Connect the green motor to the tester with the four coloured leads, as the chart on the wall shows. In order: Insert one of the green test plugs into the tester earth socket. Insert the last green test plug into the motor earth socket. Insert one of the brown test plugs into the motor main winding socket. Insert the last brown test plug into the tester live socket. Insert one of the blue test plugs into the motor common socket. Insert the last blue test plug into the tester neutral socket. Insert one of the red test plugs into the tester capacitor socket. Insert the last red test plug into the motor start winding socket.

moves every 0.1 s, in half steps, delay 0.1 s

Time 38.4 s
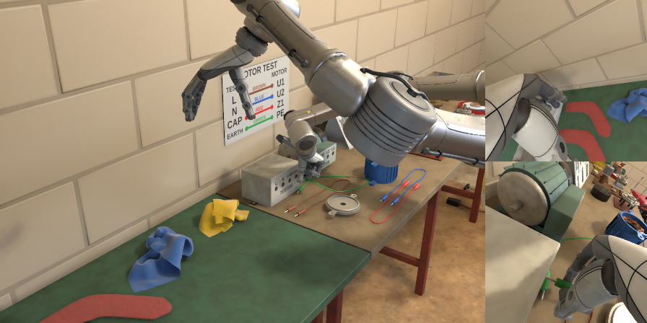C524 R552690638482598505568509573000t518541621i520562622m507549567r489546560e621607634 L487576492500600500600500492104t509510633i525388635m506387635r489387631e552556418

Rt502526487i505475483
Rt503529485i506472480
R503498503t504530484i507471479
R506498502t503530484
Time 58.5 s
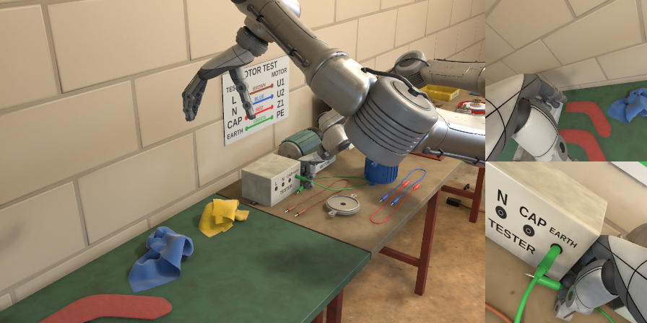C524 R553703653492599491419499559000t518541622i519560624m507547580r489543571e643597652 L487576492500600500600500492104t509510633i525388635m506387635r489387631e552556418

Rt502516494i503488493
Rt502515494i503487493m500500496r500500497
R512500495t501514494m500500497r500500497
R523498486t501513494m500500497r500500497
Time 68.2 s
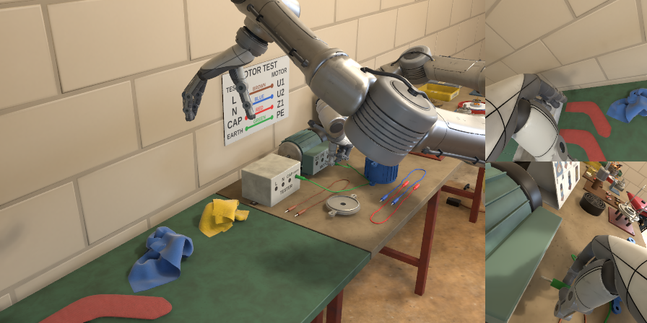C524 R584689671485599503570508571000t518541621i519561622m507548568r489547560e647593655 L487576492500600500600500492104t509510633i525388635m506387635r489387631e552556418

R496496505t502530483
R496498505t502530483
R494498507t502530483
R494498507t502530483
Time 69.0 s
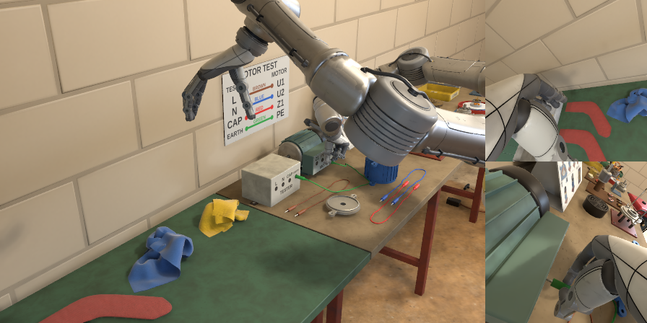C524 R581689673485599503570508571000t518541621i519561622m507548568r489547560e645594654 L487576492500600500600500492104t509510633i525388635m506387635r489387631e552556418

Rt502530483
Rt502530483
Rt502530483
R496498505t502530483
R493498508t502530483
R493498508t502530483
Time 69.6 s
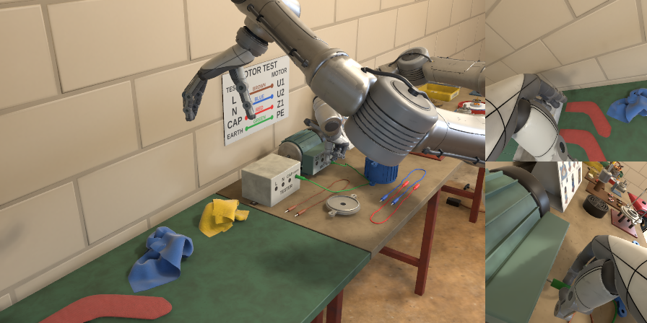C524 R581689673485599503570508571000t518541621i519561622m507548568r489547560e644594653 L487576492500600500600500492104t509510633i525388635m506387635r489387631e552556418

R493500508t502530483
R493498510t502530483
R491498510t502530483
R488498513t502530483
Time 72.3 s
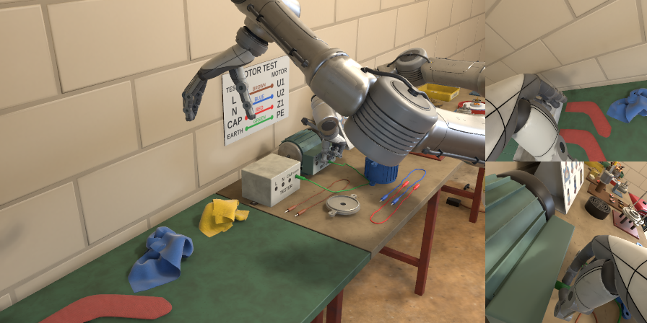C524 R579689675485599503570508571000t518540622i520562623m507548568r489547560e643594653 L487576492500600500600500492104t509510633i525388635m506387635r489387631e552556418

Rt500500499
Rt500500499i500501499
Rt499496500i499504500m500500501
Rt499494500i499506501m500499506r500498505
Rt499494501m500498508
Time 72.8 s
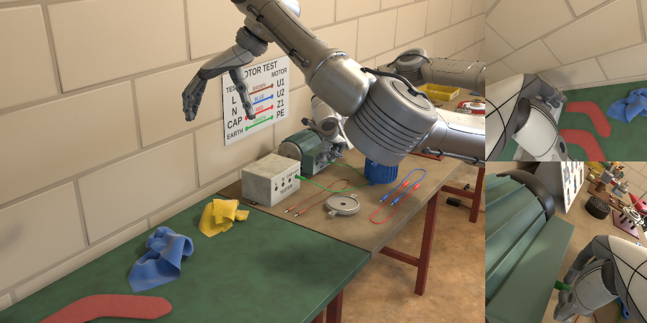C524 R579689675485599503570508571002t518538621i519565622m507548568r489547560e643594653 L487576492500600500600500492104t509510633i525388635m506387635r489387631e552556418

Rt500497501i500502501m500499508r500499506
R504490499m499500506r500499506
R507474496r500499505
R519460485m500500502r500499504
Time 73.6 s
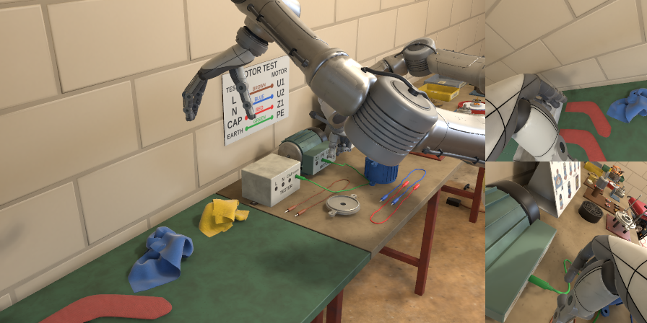C524 R584680669484599503567508574009t517533622i518569623m507547580r489544571e649587656 L487576492500600500600500492104t509510633i525388635m506387635r489387631e552556418

R471500435502448499500
R466500440502448499500
R467502440504446499500
R469500441504446499500
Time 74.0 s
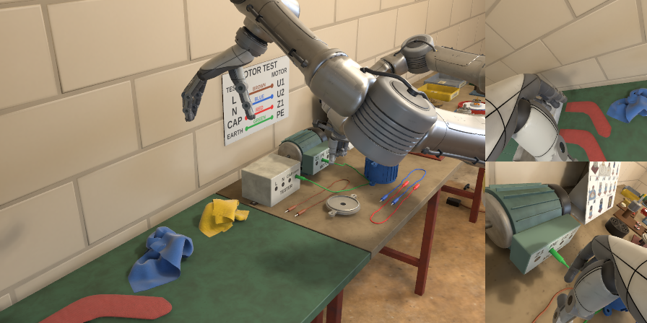C524 R578680653485599499531506595009t517533622i518569623m507547580r489544571e647584655 L487576492500600500600500492104t509510633i525388635m506387635r489387631e552556418

R469498443502448501500
R467500442502448501500
R467502442504448501500e477494487
R467500442504448501500e473490484
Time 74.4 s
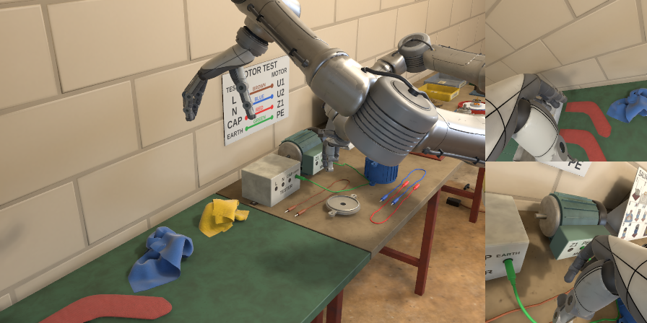C524 R570680641487599496492503600009t517533622i518569623m507547580r489544571e643582653 L487576492500600500600500492104t509510633i525388635m506387635r489387631e552556418

R466502440502446501500e475494484
R466508440502448501500e479506487
R463518435502448501500e472512483
R463532433502452501500e466524480
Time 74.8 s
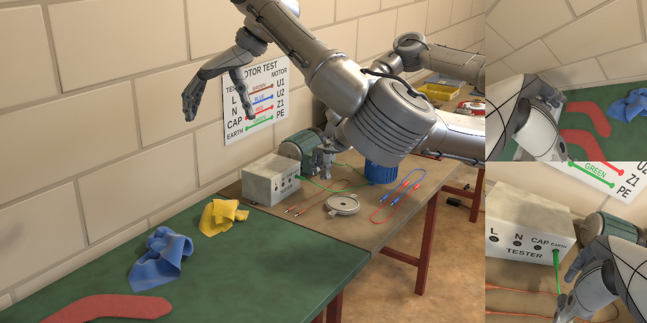C524 R562682628489599494454501589009t517533622i518569623m507547580r489544571e638581650 L487576492500600500600500492104t509510633i525388635m506387635r489387631e552556418

R465546435502460501500e458536473
R470546447499470502500
R479538465499482502500
R491524481499492502500
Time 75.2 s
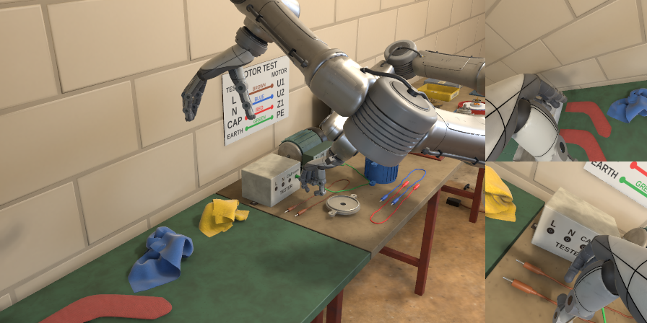C524 R555691615491599492432500573009t517533622i518569623m507547580r489544571e630586645 L487576492500600500600500492104t509510633i525388635m506387635r489387631e552556418

hold
hold
hold
R502500501
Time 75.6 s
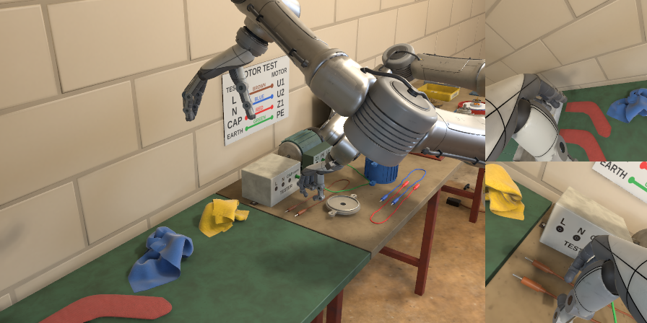C524 R554693613491599492430500572009t517533622i518569623m507547580r489544571e629589643 L487576492500600500600500492104t509510633i525388635m506387635r489387631e552556418

R499502498
R493506490
R483512480500498500500
R471520471
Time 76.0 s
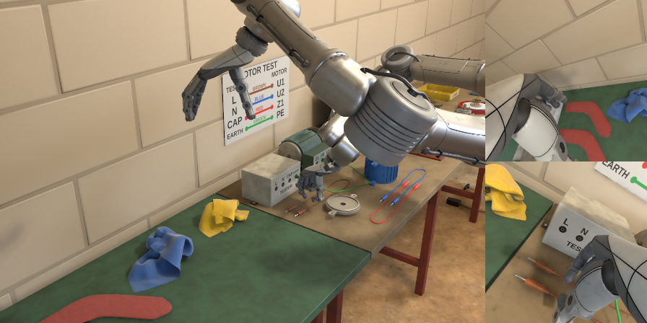C524 R552694612491599492430500572009t517533622i518569623m507547580r489544571e628590642 L487576492500600500600500492104t509510633i525388635m506387635r489387631e552556418

R470526468
R475532472
R484530483
R494524492499498502500
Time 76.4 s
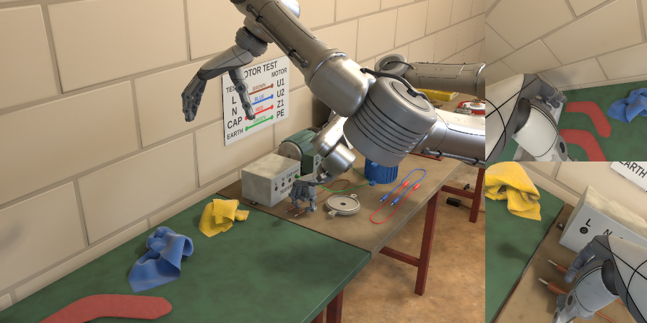C524 R546701606492599492430500571009t517533622i518569623m507547580r489544571e621595636 L487576492500600500600500492104t509510633i525388635m506387635r489387631e552556418

R502514499
R504504501500500500500
Ri499500501
hold
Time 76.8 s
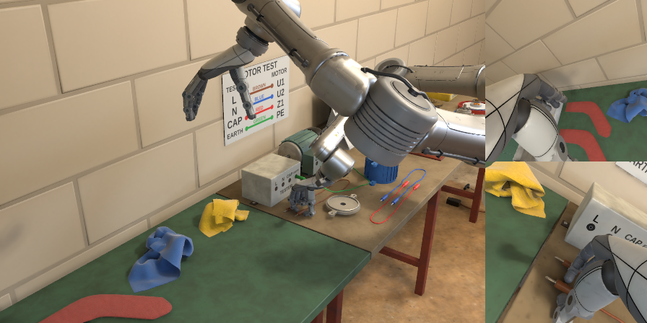C524 R545703605491599491429500571009t517533622i519569623m507547580r489544571e620598635 L488576492500600500600500492104t509510633i525388635m506387635r489387631e552556418

Rt501503500i500498501
Rt501505500i501496500
hold
Rt501505500i500496500
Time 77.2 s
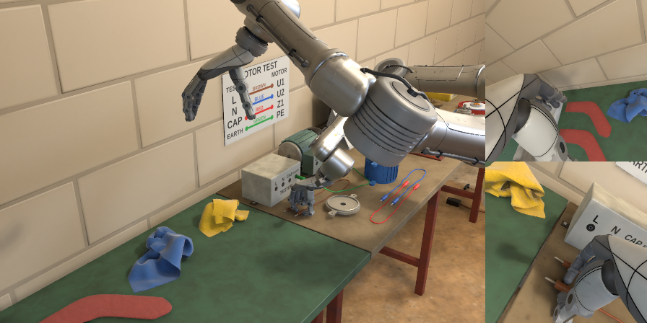C524 R545703605491599492429500571004t517536622i519566623m507547580r489544571e620598635 L487576492500600500600500492104t509510633i525388635m506387635r489387631e552556418

Rt501505500i500496501
Ri500496501
R504502501t501506498i501494498r500500499
Rt502519491i504482489m500500497r500500497
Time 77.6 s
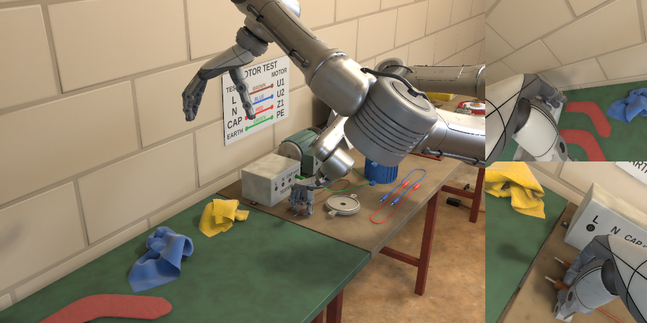C524 R545703605491599492429500571000t518539623i519564624m507547580r489544571e620598635 L487576492500600500600500492104t509510633i525388635m506387635r489387631e552556418

Rt504530483i506472480
Rt504532482i507471479m500500496r500500497
Rt504532482m500500497r500500497
Rt504532483m500500497r500500497
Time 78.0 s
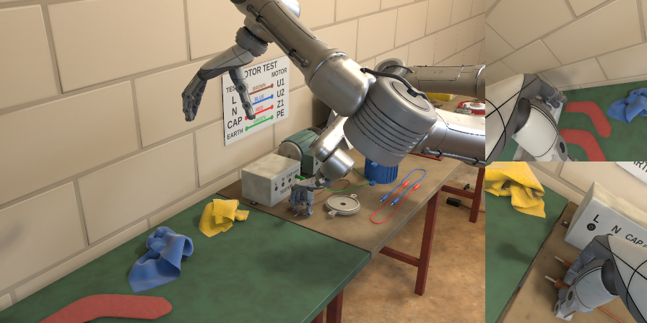C524 R545703605491599491429500571000t518542621i519562622m507547576r489544568e620599635 L487576492500600500600500492104t509510633i525388635m506387635r489387631e552556418

Rt504531483m500500497r500500497
Rt504531483m500500497r500501497
Rt504531483m500500497r500501497
R504492501t504531483m500500497r500501497
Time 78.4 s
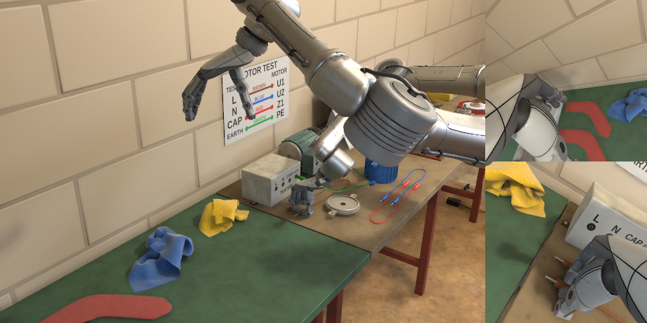C524 R545703605492599491429500571000t518542621i519562622m507547572r489544564e620599635 L487576492500600500600500492104t509510633i525388635m506387635r489387631e552556418

R504480501t504531483m500501497
R505460506500502500500t504531482r500501498
R509436511500506500500t504531482m500501498
R522424523500514500500t504531482m500501499r500501499
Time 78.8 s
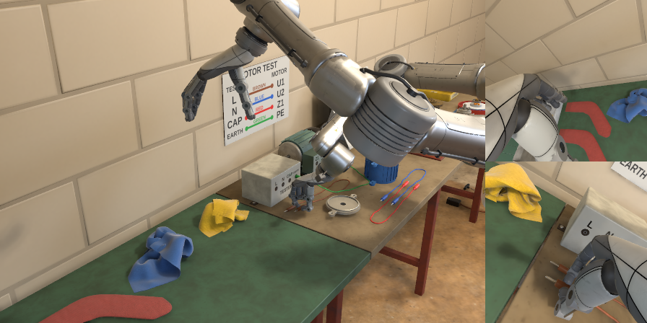C524 R546698606491599492430500572000t518542621i519562622m507548569r489546561e621596636 L487576492500600500600500492104t509510633i525388635m506387635r489387631e552556418

R537424544500524500500t504531483
R551442561498534499500t504531483
R561466576498542499500t504531483
R565488584498546499500t504531482
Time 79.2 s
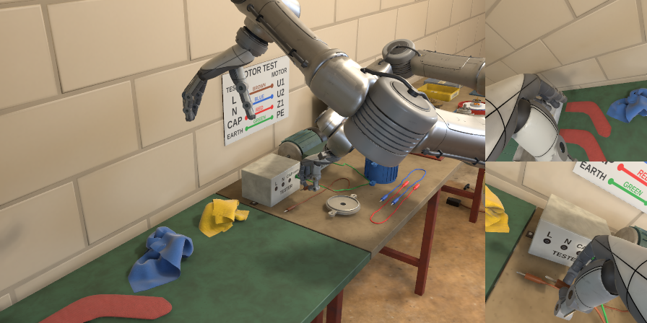C524 R554684616489599493446500584000t518542621i519562622m507548568r489546560e628585642 L487576492500600500600500492104t509510633i525388635m506387635r489387631e552556418

R566498586498548499500t504531482
R568502587498548499500t504531482
R568502587498548499500t503531483
R569502585500548500500t503531483
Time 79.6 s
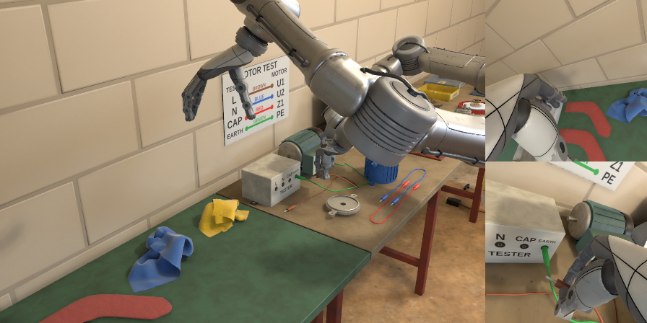C524 R567683634487599495477502597000t518542621i519562622m507549568r489546560e638584650 L487576492500600500600500492104t509510633i525388635m506387635r489387631e552556418

R569502585500548500500t503531483e541502523
R567502584498546499500t503531482e542500521
R566500586498546499500t503531482e539498518
R567500584499546498500t503531482e541506518
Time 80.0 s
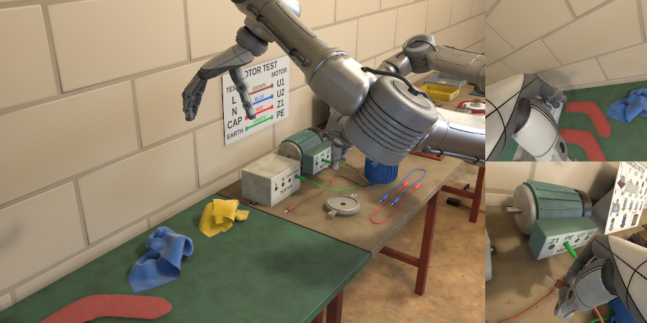C524 R581684652485599499512503599000t518542621i519562622m507549568r489546560e648583655 L487576492500600500600500492104t509510633i525388635m506387635r489387631e552556418

R566498586501548498500t503531483e541506516 Le496498505
R567502584500548500500t503531483e540506514
R565504584498546499500t503531483
R549506581498542501500t503531482
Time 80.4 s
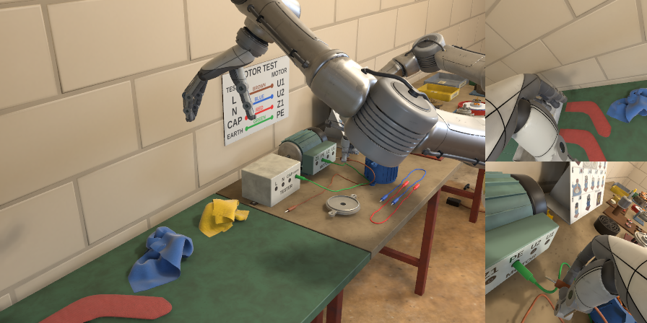C524 R595684671486599503546504589000t518542621i519562622m507549568r489546560e658584659 L487576492500600500600500492104t509510633i525388635m506387635r489387631e552556418

R523522571494536505500t503531482
R499526554496526505500t503531482
R483520537497514503500t503531483
R482508520t503531483
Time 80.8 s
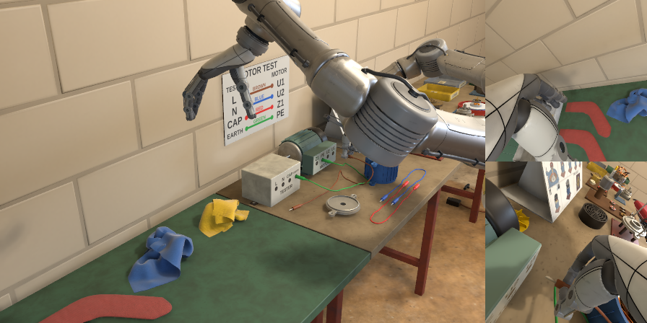C524 R598689685484599503565508575000t518542621i519562622m507549568r489546560e661589660 L488576493500600500600500492104t509510633i525388635m506387635r489387631e552557418

R492500506t503531483
Rt503531482
Rt503531482
Rt503531482
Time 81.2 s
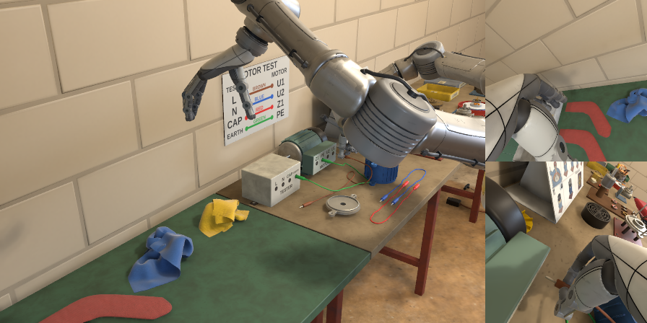C524 R596689686484599502566509575000t518542621i519562622m507549568r489546560e660590660 L487576492500600500600500492104t509510633i525388635m506387635r489387631e552557418

R500500500t503531483
Rt503531483
Rt503531483
Rt503531482
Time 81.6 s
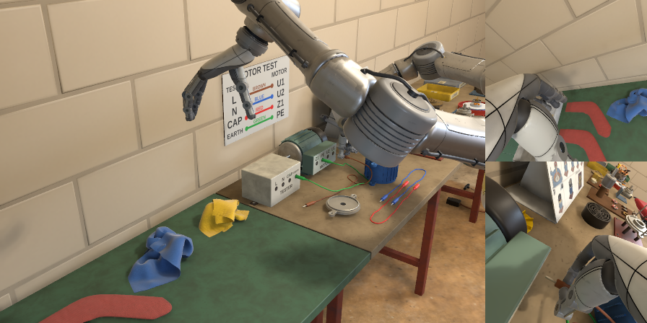C524 R596690686484599503566509575000t518542621i519562622m507549568r489546560e659591660 L487576492500600500600500492104t509510633i525388635m506387635r489387631e552557418

R499496502t503531482
R497496503t503531482
R494498505t503531483
R494500505t503531483
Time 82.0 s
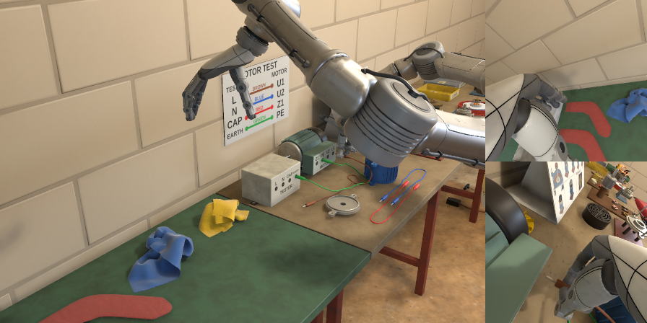C524 R595689687484599503566509575000t518542621i519562622m507549568r489546560e659591660 L488576492500600500600500492104t509510633i525388635m506387635r489387631e552557418

R494498505t503531482
R496498505t503531482
R496498505t503531482
R494498505t503531483
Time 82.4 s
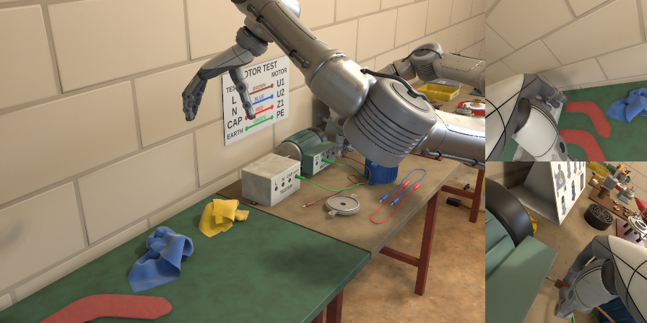C524 R594689688484599502566509575000t518542621i519562622m507549568r489546560e658591659 L487576492500600500600500492104t509510633i525388635m506387635r489387631e552557418

R494498505t503531482
R496498505t503531482
R497498503t503531482
Rt503531482
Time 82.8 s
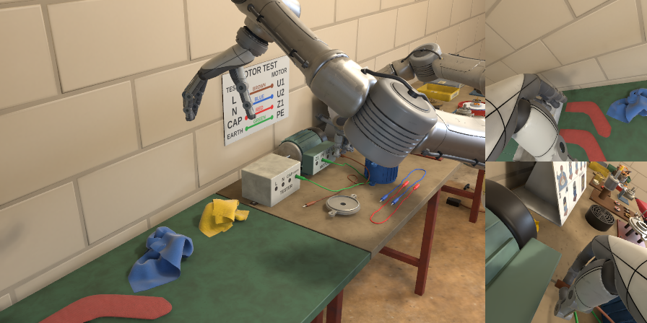C524 R592689689484599502566509575000t518542621i519562622m507549568r489546560e657592659 L487576492500600500600500492104t509510633i525388635m506387635r489387631e552557418

Rt503531482i507471479
Rt503531482
Rt503531482
R497498503t503531482
R494498507t503531482
R491498510t502531482
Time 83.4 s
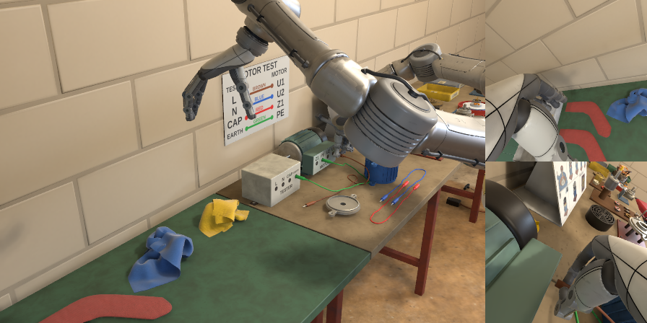C524 R592689689484599502566509575000t518542621i519562622m507549568r489546560e656592659 L488576492500600500600500492104t509510633i525388635m506387635r489387631e552557418

R491498510t502531482
R491498510t502531482
R488498511t502531482
R486498513t502531482
